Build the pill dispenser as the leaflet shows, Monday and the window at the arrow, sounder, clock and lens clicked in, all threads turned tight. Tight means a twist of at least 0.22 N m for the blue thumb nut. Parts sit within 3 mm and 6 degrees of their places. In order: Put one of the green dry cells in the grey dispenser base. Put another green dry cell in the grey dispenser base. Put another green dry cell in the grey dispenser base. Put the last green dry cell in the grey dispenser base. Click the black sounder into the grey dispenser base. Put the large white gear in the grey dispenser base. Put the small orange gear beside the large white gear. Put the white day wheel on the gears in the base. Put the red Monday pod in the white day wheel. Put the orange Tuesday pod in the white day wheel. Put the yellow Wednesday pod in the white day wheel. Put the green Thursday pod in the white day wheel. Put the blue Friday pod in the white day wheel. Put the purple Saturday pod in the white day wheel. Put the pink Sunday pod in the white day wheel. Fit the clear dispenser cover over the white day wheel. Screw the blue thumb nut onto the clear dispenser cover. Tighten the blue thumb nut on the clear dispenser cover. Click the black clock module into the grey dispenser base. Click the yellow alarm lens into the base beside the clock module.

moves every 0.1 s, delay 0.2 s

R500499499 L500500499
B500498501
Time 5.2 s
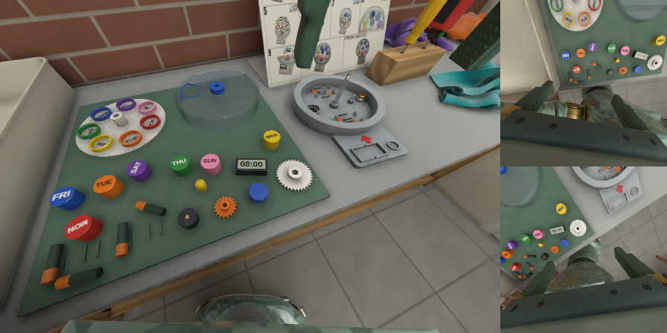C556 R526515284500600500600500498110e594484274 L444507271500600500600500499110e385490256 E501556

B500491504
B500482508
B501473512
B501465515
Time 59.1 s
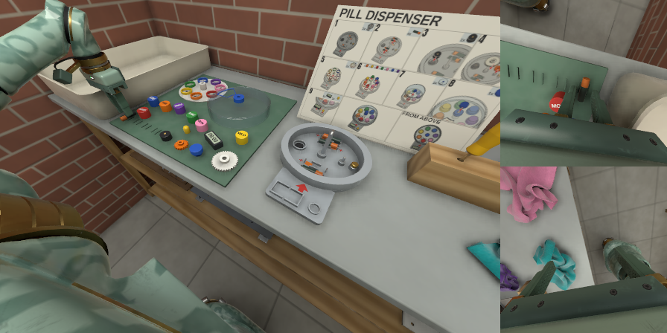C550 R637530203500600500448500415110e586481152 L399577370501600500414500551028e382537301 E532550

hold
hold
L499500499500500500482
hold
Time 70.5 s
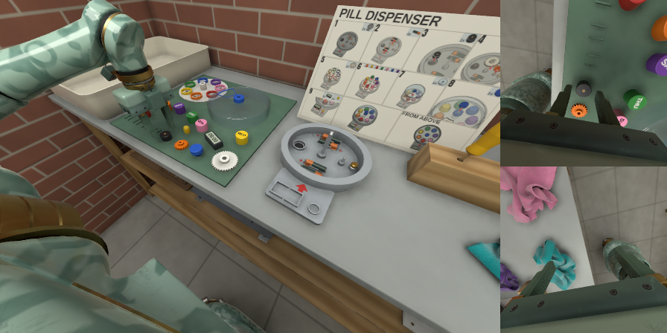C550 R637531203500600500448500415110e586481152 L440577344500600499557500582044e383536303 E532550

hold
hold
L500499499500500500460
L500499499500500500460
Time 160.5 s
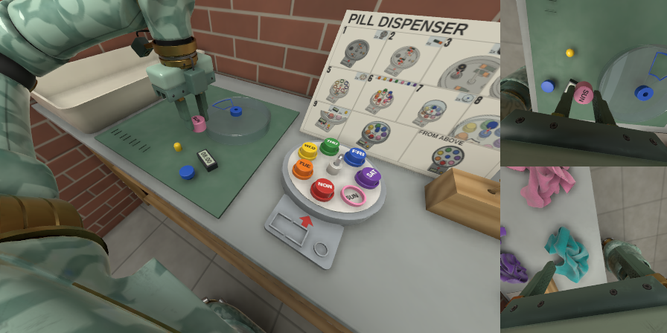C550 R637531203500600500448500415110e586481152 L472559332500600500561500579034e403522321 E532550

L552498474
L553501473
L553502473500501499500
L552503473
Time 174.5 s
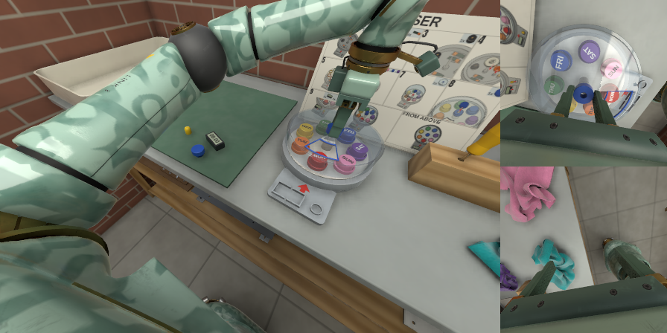C550 R637531203500600500448500415110e586482152 L549562329500600500456500410035e480525327 E532550

hold
L500503500
L500506500
L500507501
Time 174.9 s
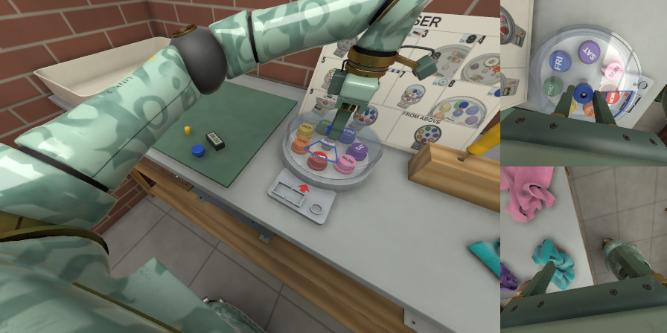C550 R637531203500600500448500415110e586482152 L549563329500600500456500410035e480525327 E532550

L500504501
L500502501
hold
hold
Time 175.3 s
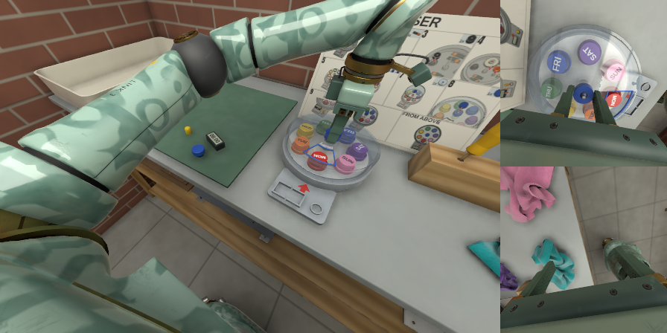C550 R637531203500600500448500415110e586482153 L549565329500600500456500410035e479527327 E532550

L500501501500500500512
hold
hold
L499500499
L499492498
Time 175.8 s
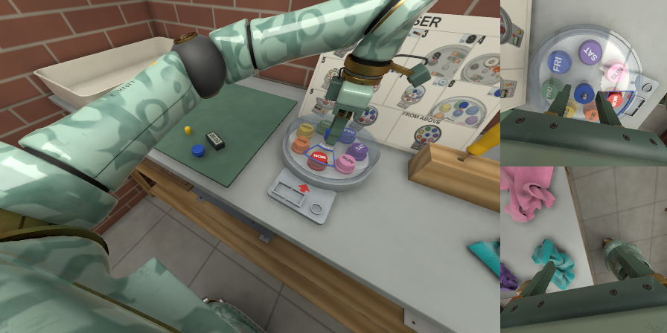C550 R637531203500600500448500415110e586482152 L549565329500600501456501410047e479527327 E532550

L499480499
L489471499
L472468500500499500500
L455476501
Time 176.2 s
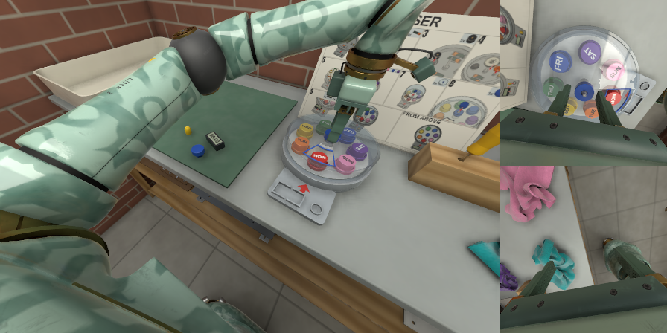C550 R637531203500600500448500415110e586482152 L549560329500600500456500410047e478522327 E532550

L444490500499498500500
L439503500499498501500
L438510500500498501500
L438513500500498501500
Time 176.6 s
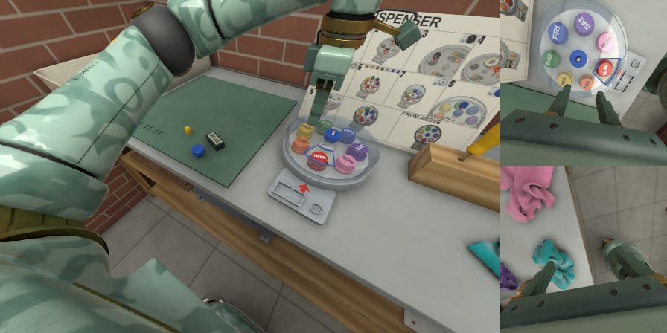C550 R637531203500600500448500415110e586482152 L529552329501600500458501409047e457521333 E532550

L438515500499497501500e441520502
L438516501e440519496
L438518501500498501500
L439518499500498501500
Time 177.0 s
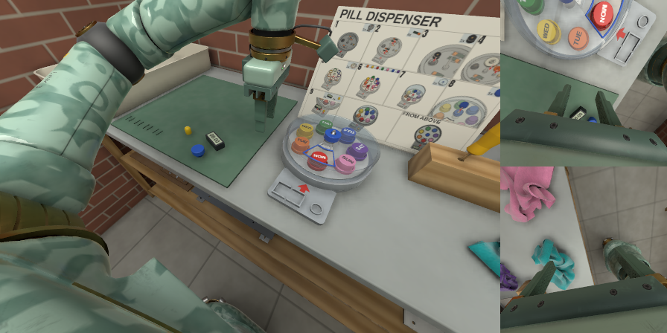C550 R637531203500600500448500415110e586482152 L502558329501600500461500408047e431528333 E532550

L441519499
L448519500499499501500
L460518500
L474515500500499501500
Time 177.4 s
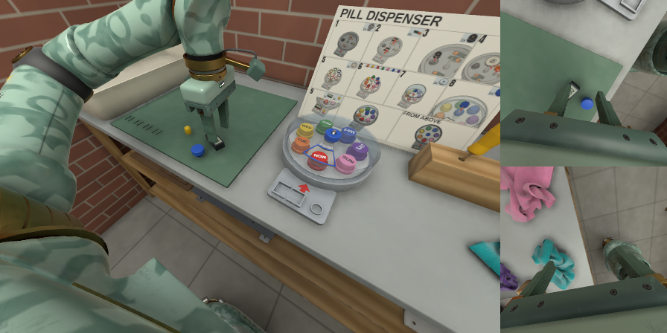C550 R637531203500600500448500415110e586482152 L477566329501600500463501407047e406534324 E532550

L486511500
L494507500
hold
hold
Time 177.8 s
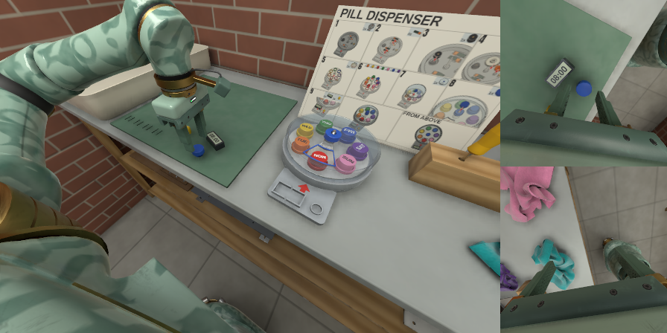C550 R637531203500600500448500415110e586482152 L467572328500600500464500407047e398536319 E532550

hold
L499509499
L499518499
L499517499
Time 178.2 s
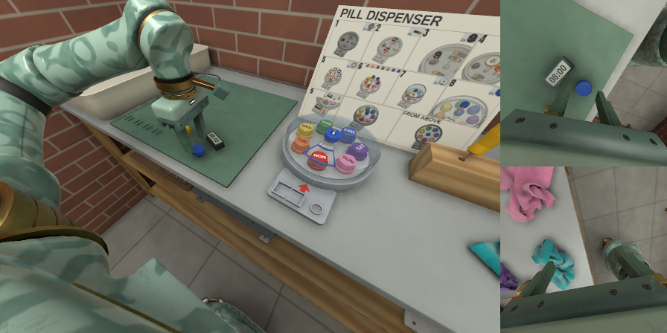C550 R637531203500600500448500415110e586482152 L466574328500600500464500407047e398536318 E532550

L500510500
L500505500
hold
hold
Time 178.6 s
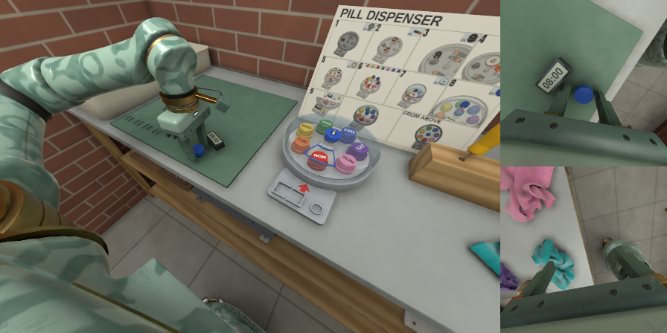C550 R637531203500600500448500415110e586482152 L466579328500600500464500407047e397538318 E532550

hold
L499499499500500500460
L499499499500500500460
L500499500500500500462
hold
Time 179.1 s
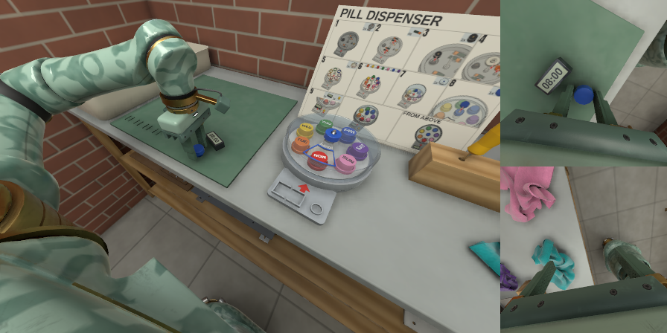C550 R637531203500600500448500415110e586482152 L466579328500600500464500407032e397538318 E532550

L500493500
L501480499
L505465499500498499500
L512453499500496500500
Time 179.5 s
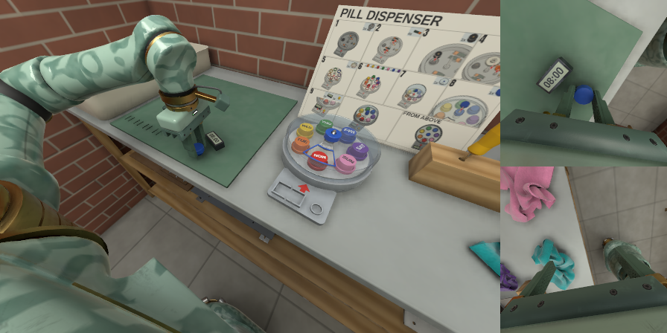C550 R637531203500600500448500415110e586481152 L467575328500600500464500407032e398537318 E532550

L523451499500495500500
L535456499500495500500
L544466499500494500500e547474520
L551478499500493500500e551476517
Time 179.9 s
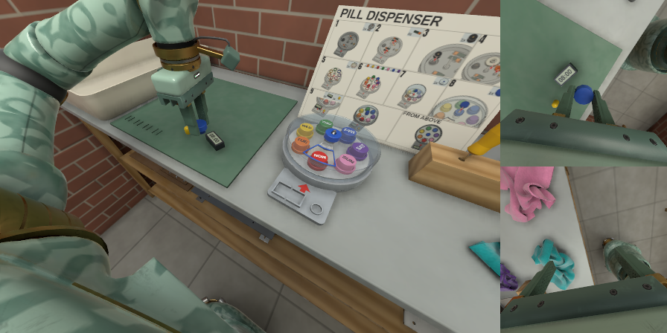C550 R637531203500600500448500415110e586481152 L476555329500600500471500404032e410529326 E532550

L556487499500492500500
L558495499500492500500
L558500499501492500500e554490506
L558502499501493499500
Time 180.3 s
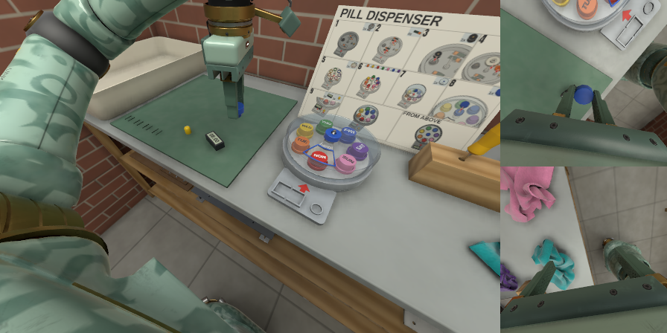C550 R637531203500600500448500415110e586481152 L499549328499600499482499402032e434521332 E532550

L558502499500493499500
L559504500500493499500
L559506500501494499500
L556508499501495499500
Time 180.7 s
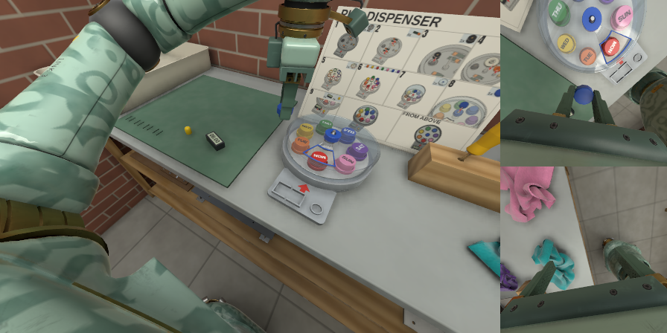C550 R637531203500600500448500415110e586482152 L525550329499600499492499400032e458518332 E532550

L548509499501496499500
L537509499
L524509500
L513509501
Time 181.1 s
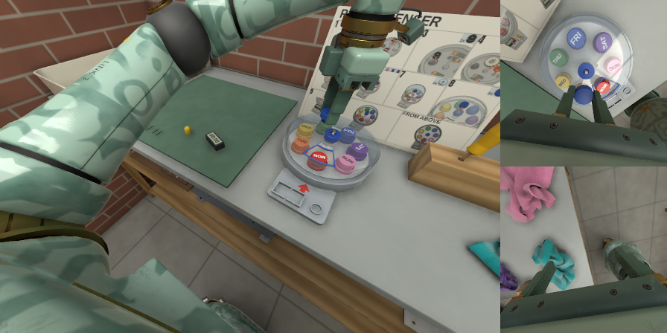C550 R637531203500600500448500415110e586482152 L545553329499600500498500400032e477519327 E532550

L505507501
hold
L500500499
hold
